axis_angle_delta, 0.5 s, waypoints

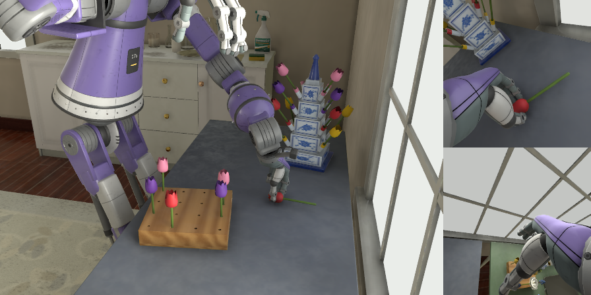R 538 -430 526, 0 0 -100, 97 -26 0, 96, tips 15 -12 123, 21 106 124, 4 106 125, -13 107 122. L 488 42 22, 0 -17 -99, -1 -99 17, 24, tips 15 -27 124, 24 -66 125, 6 -66 125, -10 -40 63. Base. Camera 836 -944 622, -43 81 -40, 88 47 1

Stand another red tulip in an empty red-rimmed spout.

right position: 0.0 0.0 0.0
left position: 0.1 0.0 3.6; gripper: 2.1; thumb: 0.0 -0.3 0.0; index: 0.0 0.1 0.0; middle: 0.0 0.1 0.0; ring: 0.0 0.0 -0.1
base: 0.0 0.0 0.0
